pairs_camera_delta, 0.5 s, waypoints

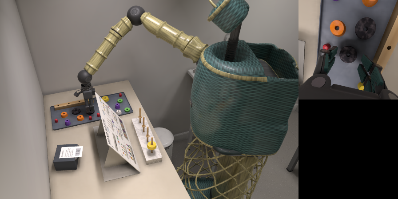R -393 45 1769, -1 79 61, -28 -59 76, 69. Base. Camera 2058, 1 -79 -61

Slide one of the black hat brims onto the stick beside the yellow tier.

position x=-2 y=+23 z=+18 rotation rx=-0.1 ry=+0.3 rz=+0.2 | base forward=+0 left=+0 turn_left=+0.0
